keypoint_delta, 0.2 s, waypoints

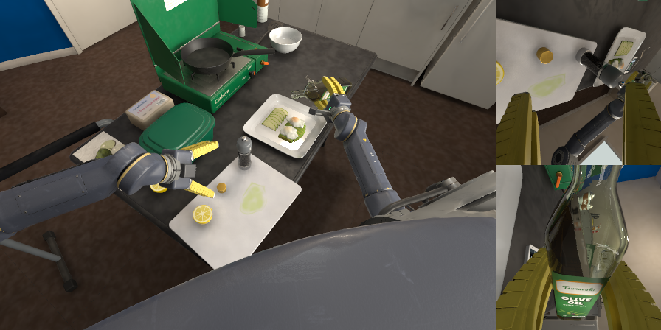R 291 613 758, -19 8 98, 22 -97 13, 59. L -104 573 362, 53 72 45, 8 -57 81, 109. Camera 732, 0 84 55, 100 0 0

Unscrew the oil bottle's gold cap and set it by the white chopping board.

R500499500503489501497509498 L493501493505478505515491514
